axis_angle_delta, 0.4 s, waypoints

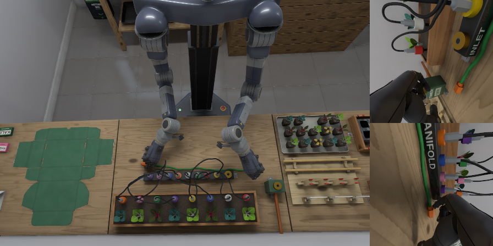R 471 -313 20, -1 -73 -68, 100 0 0, 55, tips 15 -1 124, 15 94 125, 6 44 74, -10 40 66, -21 39 59. L 546 226 90, -1 73 -68, -100 6 8, 19, tips 17 -23 107, 17 -71 108, 6 -43 74, -10 -40 66, -22 -39 59. Base. Camera 734 -61 1143, -37 -4 -93, 2 100 -5

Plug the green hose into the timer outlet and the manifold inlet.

right position: -2.9 0.0 -0.1; rotation: -0.24 0.95 0.21 0.2; gripper: 5.5; thumb: 0.0 0.0 0.0; index: 0.0 0.0 0.0; middle: 0.0 -0.1 -0.1; ring: 0.0 0.0 -0.1; little: 0.0 0.0 0.0
left position: 0.0 0.0 -0.1; gripper: 1.9; thumb: 0.0 0.0 0.0; index: 0.0 0.0 0.0; middle: 0.0 0.0 0.0; ring: 0.0 0.0 0.0; little: 0.0 0.0 -0.1
base: 0.0 0.0 0.0
